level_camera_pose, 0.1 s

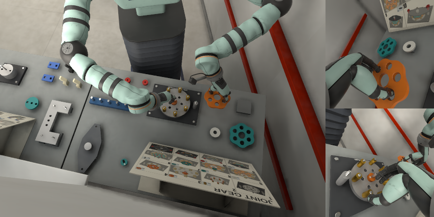R -20 844 347, -1 100 2, 88 0 48, 37, tips 12 14 104, 20 64 106, 5 64 105. L 201 835 369, 1 100 0, -79 0 62, 28, tips 12 -9 104, 12 -63 105, 5 -38 53. Base. Camera 924, -3 93 36, 100 3 0
R495711337499600502588500548037t500500500i500500500m500500500 L550709342501600500421500562028t500500500i500500500m500500500 B500500500

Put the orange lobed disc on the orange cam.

R489711333500600502594500535037 L538706343500600501430499571013t502481497i502519495
